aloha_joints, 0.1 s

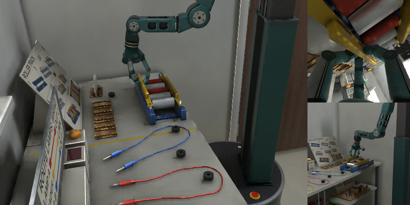R joints -5 13 79 0 -81 -126, 439 109 89, -26 51 -82, -62 57 54, 7, tips 0 -9 148, 16 10 152, -7 4 148. Torso joints 749. Base. Camera 277 1278 603, 8 -88 -46, -100 -7 -5
[-0.086, 0.233, 1.386, 0.004, -1.415, -2.192, 0.05, 0.000, -0.009, 0.148, 0.016, 0.010, 0.152, -0.007, 0.004, 0.148, 0.749, 0.000, 0.000, 0.000]

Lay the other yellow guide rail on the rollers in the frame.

[-0.086, 0.234, 1.363, 0.004, -1.394, -2.192, 0.00, 0.000, -0.003, 0.145, -0.004, -0.002, 0.141, 0.003, -0.003, 0.141, 0.749, 0.000, 0.000, 0.000]
